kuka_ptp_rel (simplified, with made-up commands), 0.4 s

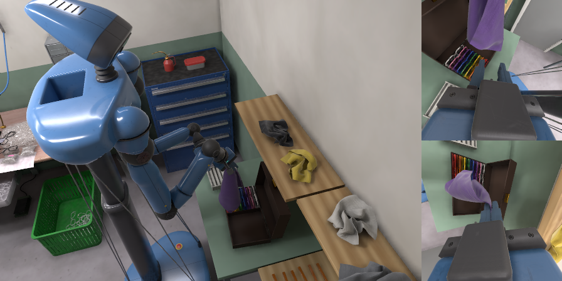R joints -19 0 136 4 -105 -87, 452 -73 401, 46 23 -86, 83 24 51, 5. L joints 8 -17 116 53 -89 -77, 373 77 274, 21 -77 -60, -96 -28 2, 32. Torso joints 841. Base. Camera 201 -1064 1463, 12 75 -66, 97 -24 -9

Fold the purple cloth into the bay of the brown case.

R: PTP_REL {A1 1.79, A2 0.76, A3 -1.32, A4 3.12, A5 0.23, A6 -14.04}
R: GRIP(0.3)
L: PTP_REL {A1 1.72, A2 3.58, A3 -4.97, A4 2.51, A5 -4.42, A6 -5.44}
